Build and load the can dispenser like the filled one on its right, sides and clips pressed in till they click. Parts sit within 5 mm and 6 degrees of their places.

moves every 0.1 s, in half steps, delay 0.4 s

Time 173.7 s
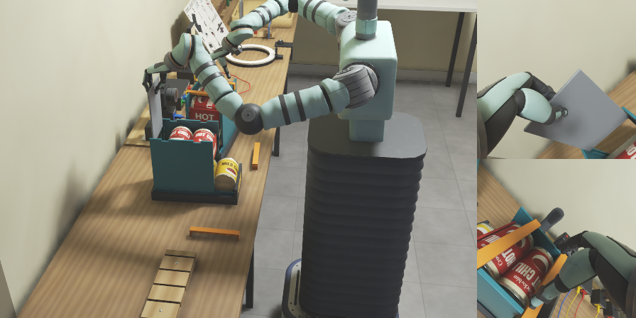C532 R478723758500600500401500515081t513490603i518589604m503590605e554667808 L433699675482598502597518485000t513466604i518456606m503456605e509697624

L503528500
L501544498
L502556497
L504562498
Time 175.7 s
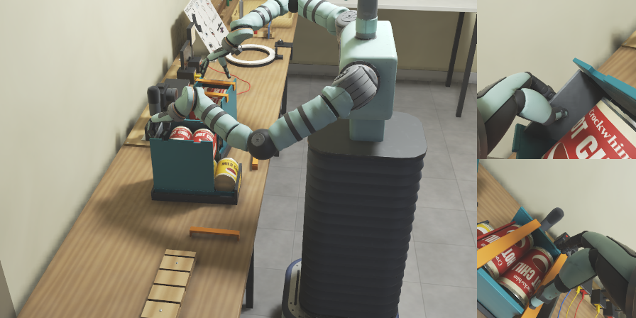C532 R478723758500600500401500515081t513490603i518589604m503590605e554667808 L433741675482598502597518485000t513468604i517455606m503455605e518716621

Lt500508500i500492499
Lt500504500m501495500
Li500499500
hold
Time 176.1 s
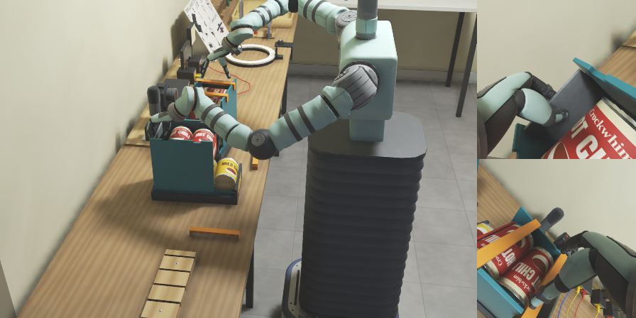C532 R478723758500600500401500515081t513490603i518589604m503590605e554667808 L433741675482598502597518485006t513470604i517452606m503452605e518716621

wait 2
L501478498
L501454498
L506430499
L509412501t500503500i500497500m500497500
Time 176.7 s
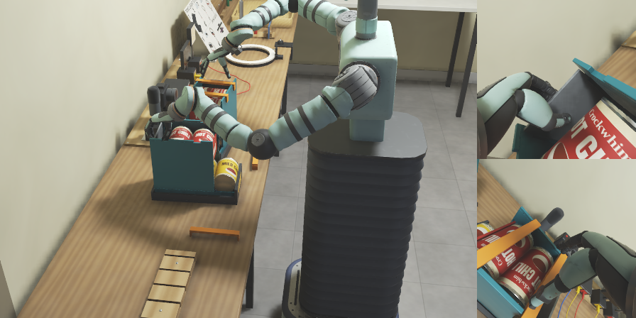C532 R478723758500600500401500515081t513490603i518589604m503590605e554667808 L433741675482598502597518485020t513477604i517444605m503444605e518716621

L521406508t500507500i500494500m500494500e481466506
L540412519500498497500t500506500i500494500e485472511
L563440533501498496500
L580474542501498496500
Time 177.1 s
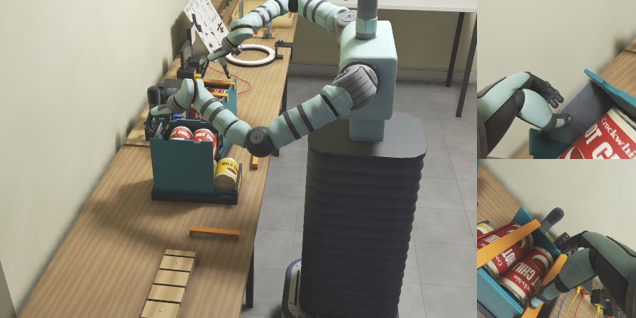C532 R478723758500600500401500515081t513490603i518589604m503590605e554667808 L433732675482598502597518485020t513477604i517444605m503444605e517713621

L588504546499498494500
L590526547499498494500
L587534547499498494500
L585538546500498493500
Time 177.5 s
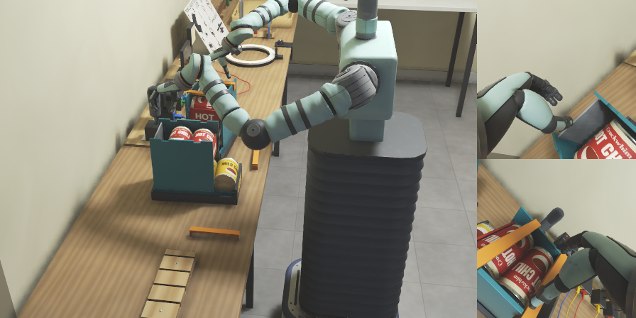C532 R478723758500600500401500515081t513490603i518589604m503590605e554667808 L442715679483599502597517485031t513483604i517439605m503438605e514709623

L586542544500498493500
L586540544499498492500e530538534
L585538546e517518522
L583540545499498494500e503504510
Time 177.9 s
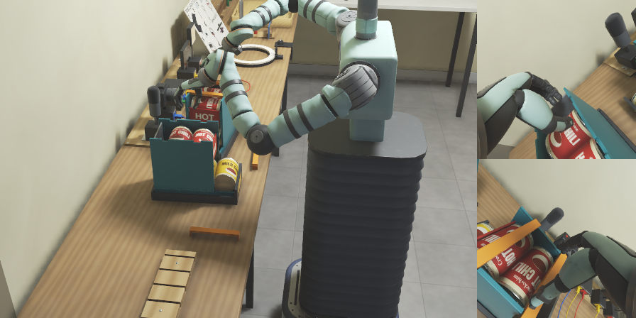C532 R479723758500600500401500515081t513490603i518589604m503590605e554667808 L460719690486599502598514487032t513483604i517438605m503438605e518718629

L583540542500498493500e496496509
L583540542499498492500e493492513
L581542541499498492500e491486516
L580548540500498493500e488480516
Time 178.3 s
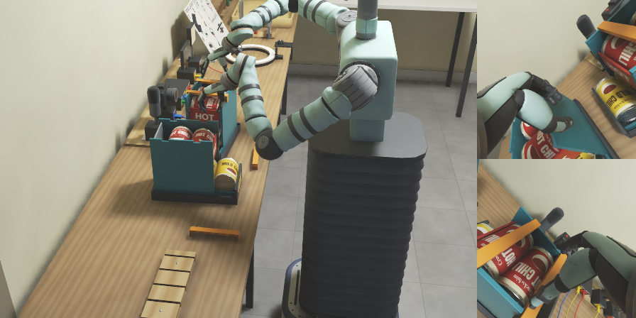C532 R479723759500600500401500515081t513490603i518589604m503590605e554667808 L479729700490600501599510488032t513483604i517438605m503438605e525726635

L574558538500498493500e487482518
L566568532500498493500e502500521
L553578526e517518517
L542582520501500496500e521522512
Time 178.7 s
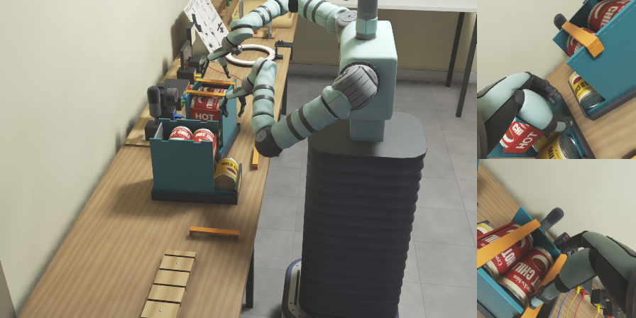C532 R478723758500600500401500515081t513490603i518589604m503590605e554667808 L497739710495600500599505490032t513483604i517438605m503438605e524724638

L528578513e515516506
L517568504e510510500
L509550501501500498500
L504532501
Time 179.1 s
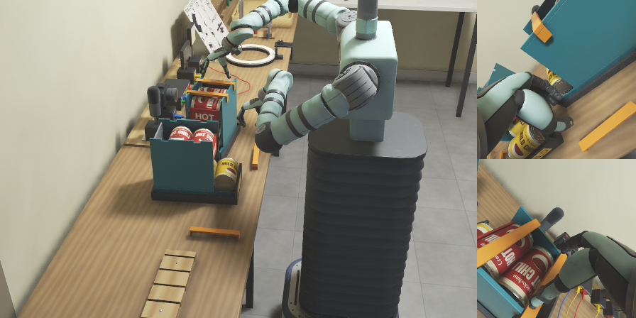C532 R478723759500600500401500515081t513490603i518589604m503590605e554668808 L511754718498600500600502492032t513483604i517438605m503438605e525724643

L503514500
hold
hold
L502512494
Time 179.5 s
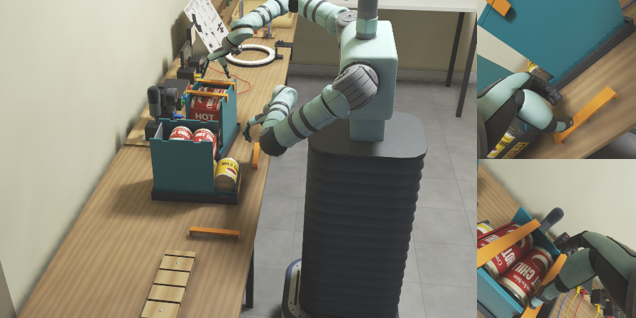C532 R479723758500600500401500515081t513490603i518589604m503590605e554667808 L516770720500600500600500492032t513483604i517438605m503438605e528727644

L502528494
L502538494
L501542496
L501532498e499498502
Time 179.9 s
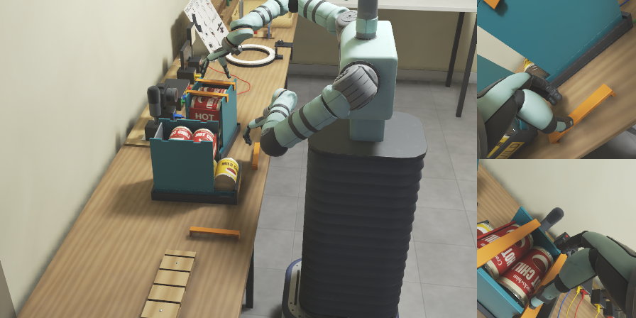C532 R478723759500600500401500515081t513490603i518589604m503590605e554667808 L516772720500600500600500492032t513483604i517438605m503438605e528728644

L501520498
L501508498
hold
L502498497
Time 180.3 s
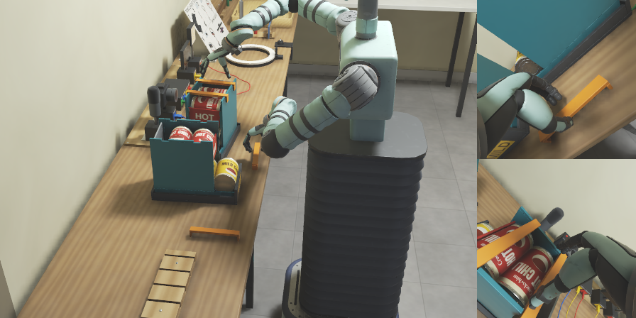C532 R479723759500600500401500515081t513490603i518589604m503590605e554667808 L516781719500600500600500492032t513483604i517438605m503438605e529729643

Lt500495500i500504500m500505500
hold
Li500504500m500505500
Lt500496500i500504500m500505500
Lt500497500i500504500m500505500
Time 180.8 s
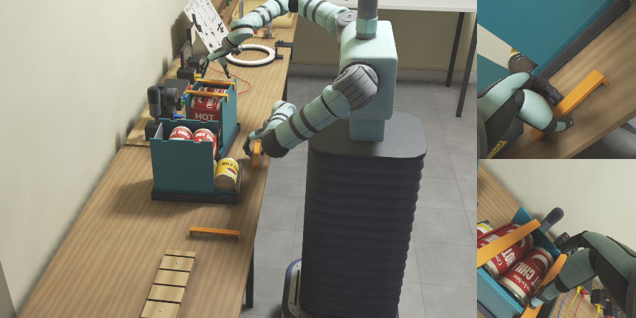C532 R479723759500600500401500515081t513490603i518589604m503590605e554667808 L516784720500600500600500492032t513483604i517438605m503438605e529729644

Lt500497500i500504500m500505500
Lt500497500i500504500m500505500
Lt500501500i500504500m500500499
Li500505500
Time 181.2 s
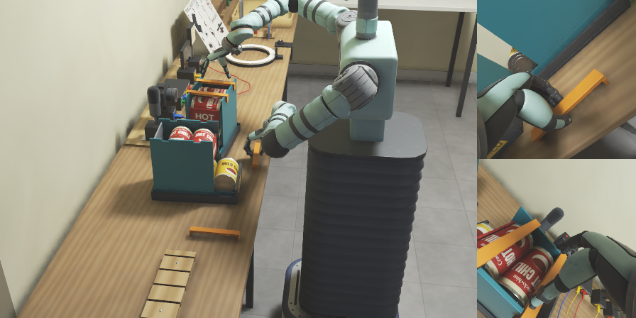C532 R478723759500600500401500515081t513490603i518589604m503590605e554667808 L516784719500600500600500492022t513478604i517442605m503444605e529729644

Lt500497499i500501499m500502499
Lt500491498i500502499m500504499
Lt501487497i500504498m500505499
L501490498i500506498
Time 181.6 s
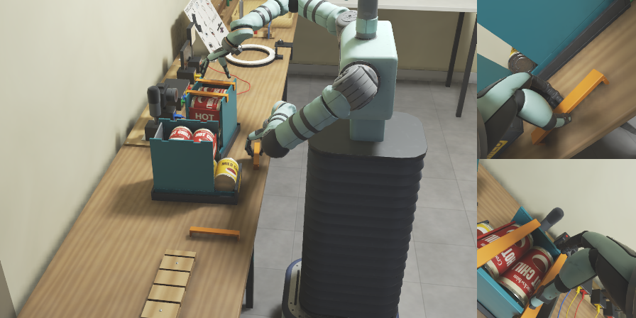C532 R479723759500600500401500515081t513490603i518589604m503590605e554667808 L516784719500600500600500492018t513477605i517447605m503447606e529729644

L501478498
L501472498m500505498
L501474498
L502480497
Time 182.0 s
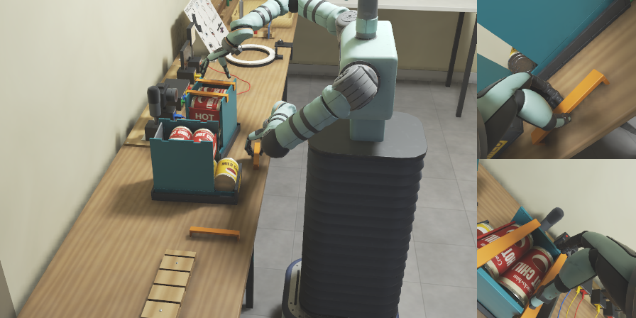C532 R478723759500600500401500515081t513490603i518589604m503590605e554667808 L516784719500600500600500492016t513476604i518447605m503448605e529729644

hold
L501496498
hold
hold
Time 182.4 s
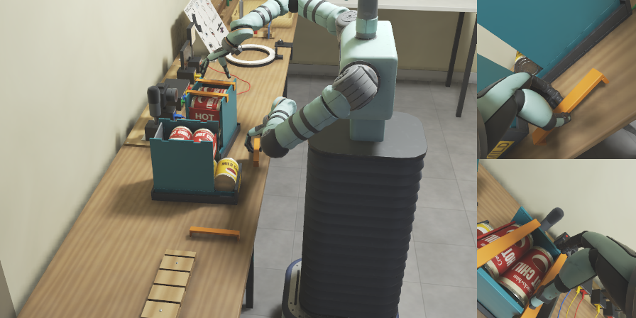C532 R478723759500600500401500515081t513490603i518589604m503590605e554667808 L516779720500600500600500492016t513476604i518448605m503448605e529729643

hold
L502476497
L502454497e491492499
L501432498e489488502
L501412498e492490504
L504402498e497492510
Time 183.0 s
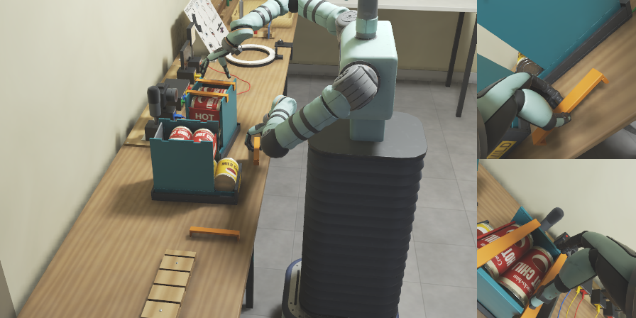C532 R478723759500600500401500515081t513490603i518589604m503590605e554667808 L516778720500600500600500492016t513476604i518448605m503448605e529729643

L502398497e500496517
L500396497e489482522
L496396495499502502500e458444517
L484398488e427394502
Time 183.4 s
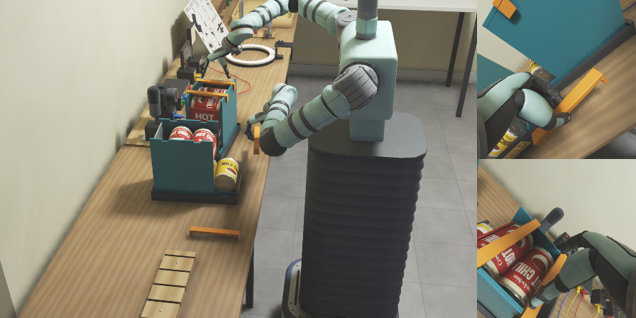C532 R478723759500600500401500515081t513490603i518589604m503590605e554667808 L516764719500600500600500492016t513476604i518448605m503448605e527727643

L471402479e420368485
L456412469500502500500e436378466
L443426459e454400450
L433444452498502499500e471426440
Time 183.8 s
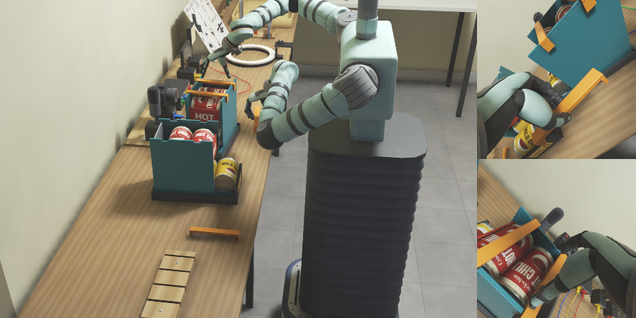C532 R479723759500600500401500515081t513490603i518589604m503590605e554667808 L515742719500600500600500491016t513476604i518448605m503448605e523721647

L424458448e486460436
L418472446
L416482445499502502500
L415486444
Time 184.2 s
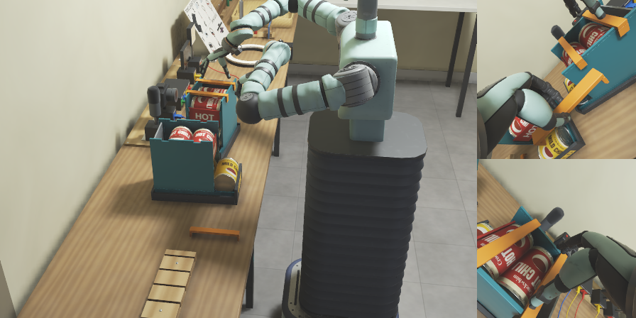C532 R478723759500600500401500515081t513490603i518589604m503590605e554668808 L505724713499600500599501489016t513476604i518448605m503448605e509695640

L415486444499502502500
L416488445
L416486445500502503500e509520474
L416488445e508520481
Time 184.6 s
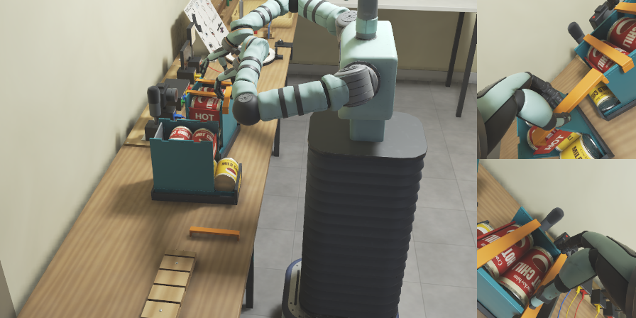C532 R479723758500600500401500515081t513490603i518589604m503590605e554668808 L487717702500600499599500488016t513476604i518448605m503448605e508692627

L418494446499502502500
L418500446
L420512448499502502500
L434526458
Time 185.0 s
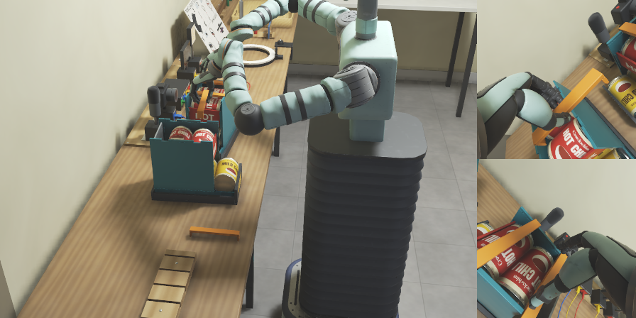C532 R478723758500600500401500515081t513490603i518589604m503590605e554668808 L468715690500600499599500487016t513476604i518448605m503448605e509695618

L455536470
L477536484t500489497i499505499m501506498
L493528495
L501514498
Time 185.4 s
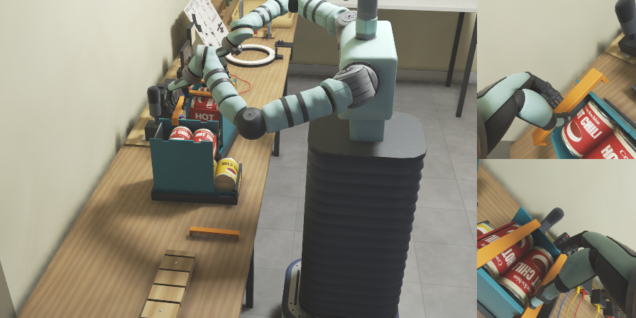C532 R478723758500600500401500515081t513490603i518589604m503590605e554667808 L449716678500600498599500485016t513476604i518448605m503448605e510696615

L503502500
hold
hold
hold
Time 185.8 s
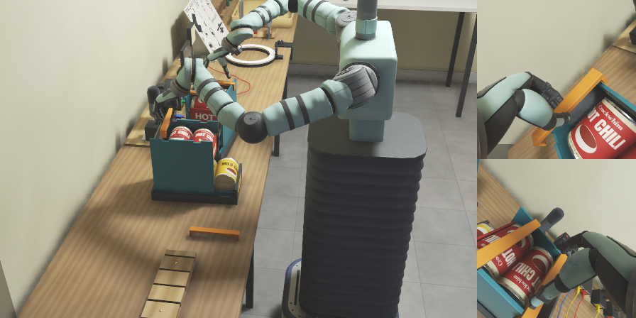C532 R478723758500600500401500515081t513490603i518589604m503590605e554667808 L442723673499600498599500485016t513476604i517447605m504448605e511699615

hold
L503496502
hold
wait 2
L502496497502502501500
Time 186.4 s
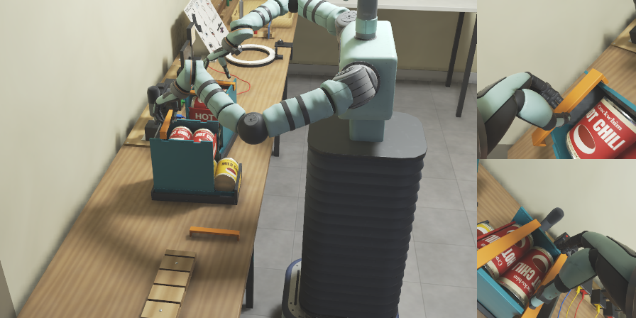C532 R478723758500600500401500515081t513490603i518589604m503590605e554667808 L442724673499600498599501485016t513476604i517448605m504448605e511699614

L502496497503502502500
L502504497
L503514500
L503518500
L503518500
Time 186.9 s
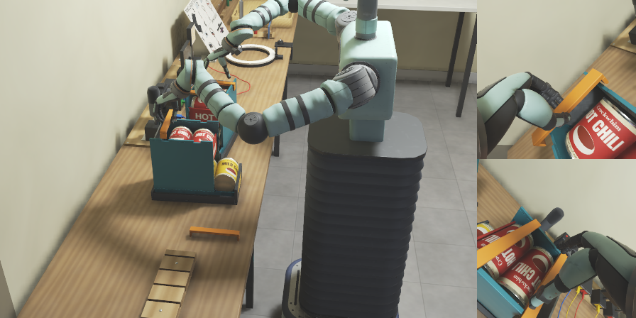C532 R478723758500600500401500515081t513490603i518589604m503590605e554667808 L442724674499600499599501484016t513476604i517448605m504448605e511699614

L503514500
L504512498
L504506498
L507502497
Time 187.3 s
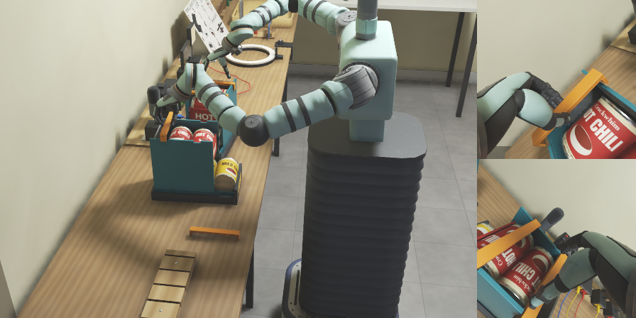C532 R478723758500600500401500515081t513490603i518589604m503590605e554667808 L442727674498600500599502484016t513476604i517448605m504448605e512701614

L508500499
L508500499
L507498497
L507498497
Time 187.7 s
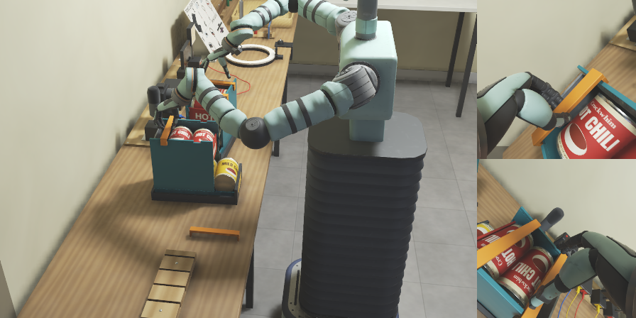C532 R478723758500600500401500515081t513490603i518589604m503590605e554667808 L442730674498600500599502484015t513476604i517448605m504448605e513703614

L506498499
L503498500t499491498m500507497
L501498498
L501498498t499493499i500505499m500505498
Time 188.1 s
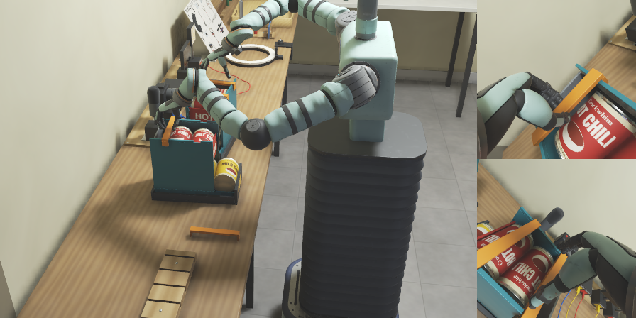C532 R478723758500600500401500515081t513490603i518589604m503590605e554667808 L443731673498600500599502484015t513476604i517447605m504448605e513703613

Lt500497499i500501499m500502499
Lt500500499i500499500m500499500
Lt500501499i500498500m500498500
Lt500501500i500498500m500498500
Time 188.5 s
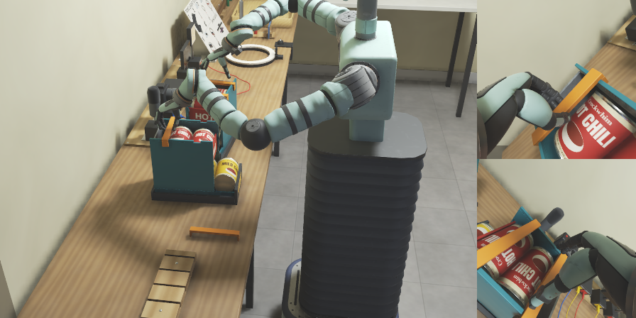C532 R478723758500600500401500515081t513490603i518589604m503590605e554667808 L443731674498600500599502484016t513476604i517447605m504448605e513703613

Lt500502500i500497500m500497500
Lt500503500i500497500m500497500
Lt500502500i500496500m500496500
Li500498500
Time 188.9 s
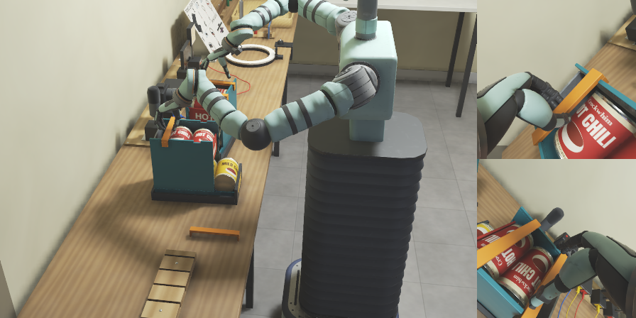C532 R478723758500600500401500515081t513490603i518589604m503590605e554667808 L443731674498600500599502484018t513477604i517446605m504447605e513703613

hold
L501496498
L501488498i501500500
L503482500
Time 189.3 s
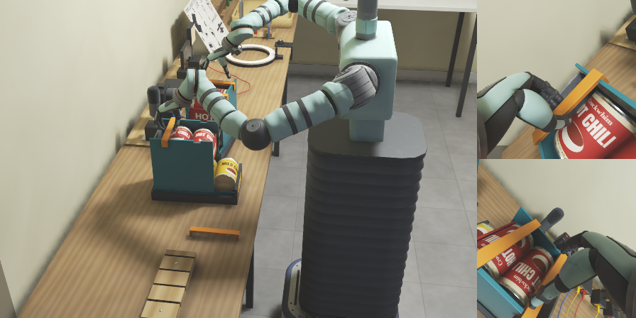C532 R478723758500600500401500515081t513490603i518589604m503590605e554667808 L443731673498600500599502484024t513480604i517442605m504443605e513703613

L510480500
L516482499500496500500
L523488499501492498500
L527496500502492497500
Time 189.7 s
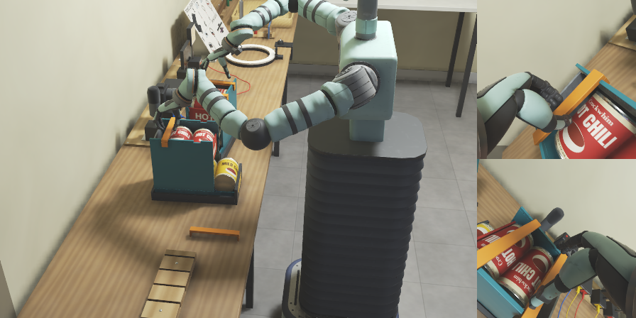C532 R478723758500600500401500515081t513490603i518589604m503590605e554668808 L443730673498600500599502484026t513480604i517441605m504441605e513703613

L520498500500494497500
hold
L503498500500500500500
hold
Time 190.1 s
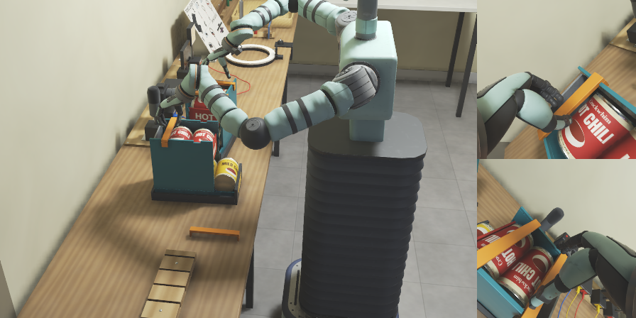C532 R478723758500600500401500515081t513490603i518589604m503590605e554667808 L445727674498600500599502487026t513480604i518441605m504441605e513702612

L501496498
L501496498
L501502498
L503506500
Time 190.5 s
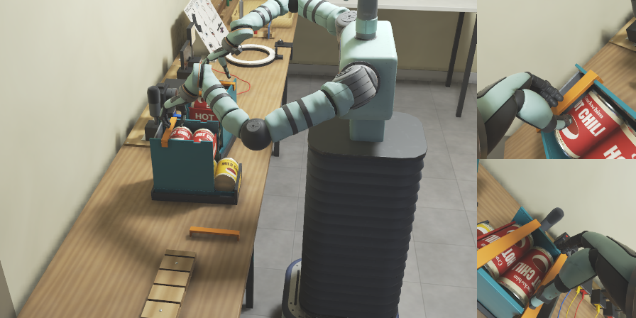C532 R478723758500600500401500515081t513490603i518589604m503590605e554667808 L448728674500600500599500490026t513480604i518441605m504441605e513703612

L503508500
L503508500
L503510500
L503514500
L501518498
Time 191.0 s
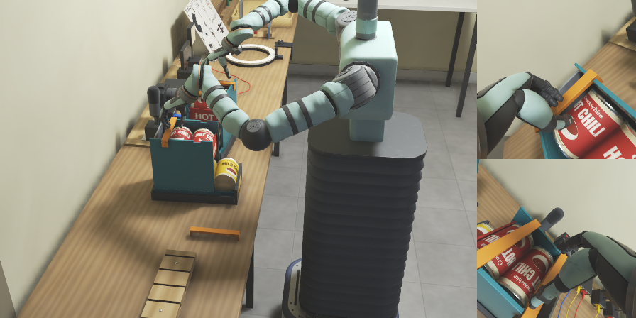C532 R478723758500600500401500515081t513490603i518589604m503590605e554667808 L448729674500600500599500490026t513480604i518441605m504441605e513703612

L501522498
L503526500i499499501
L503530500
L502534497m500498501
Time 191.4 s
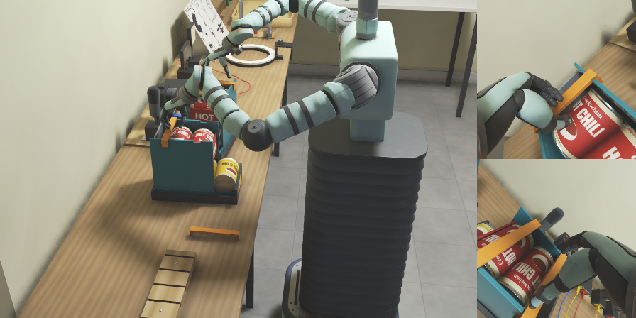C532 R479723758500600500401500515081t513490603i518589604m503590605e554668808 L448729674498600500599502490026t513480604i518442605m503442605e514704612

L502536497i500498501
L497500498500500500500
hold
L497502498500500497500m500499501
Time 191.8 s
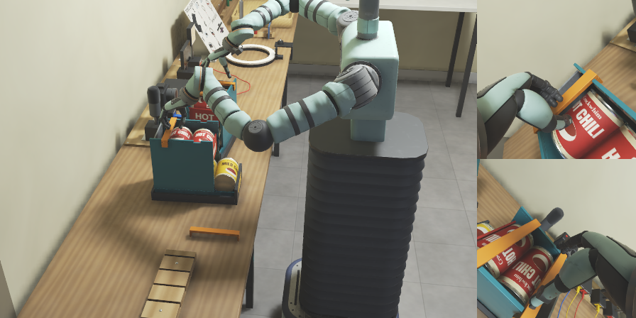C532 R479723758500600500401500515081t513490603i518589604m503590605e554668808 L447729674497600501599503490025t513480604i517442605m503442605e514704612

Lm500499501
hold
hold
L503484500i501499500
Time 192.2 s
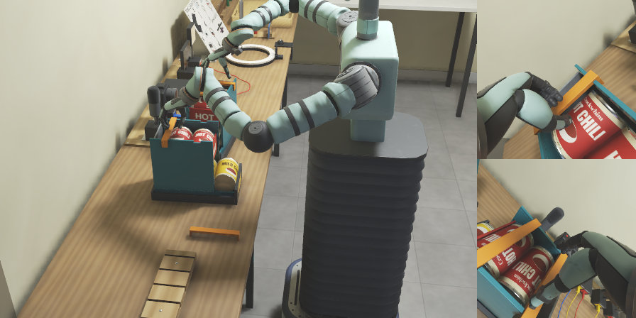C532 R478723758500600500401500515081t513490603i518589604m503590605e554668807 L447729674496600501599505490026t513480604i517442605m503442605e514705612

L502462497500500497500
R501498498 L504440488496504495500m500501500
L508430479493512490500t500503500i500498500m500498499
L516450453487524481500t500504500i499497500m500497499
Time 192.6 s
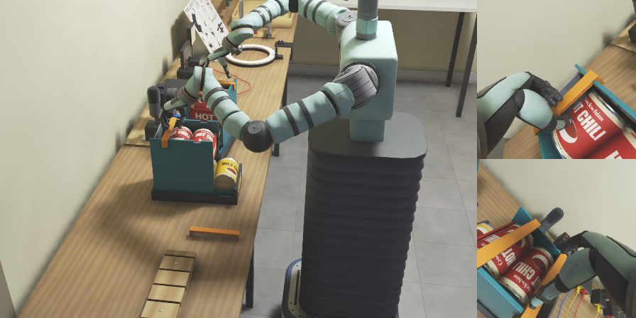C532 R479723758500600500401500515081t513490603i518589604m503590605e554668808 L447729674496600501599504490027t513480604i517441605m503440605e514704612

L524480429483538473500
L528506419482546470500i500499500
L530522416486550471500
L535532417493552473500
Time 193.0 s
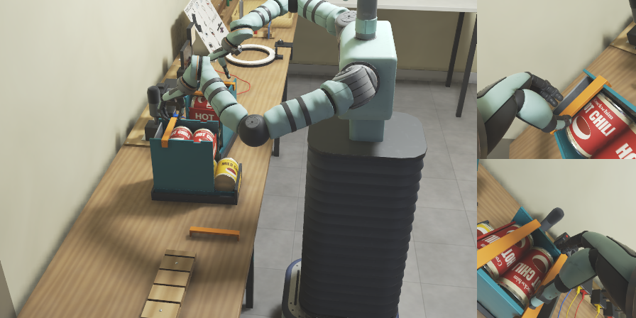C532 R478723758500600500401500515081t513490603i518589604m503590605e554668808 L447718672501600498599499485027t513480604i518440605m503441606e512698611

L538540419496552475500
L542546420501554478500
L544550421507556480500
L546554422512556487500e541542463
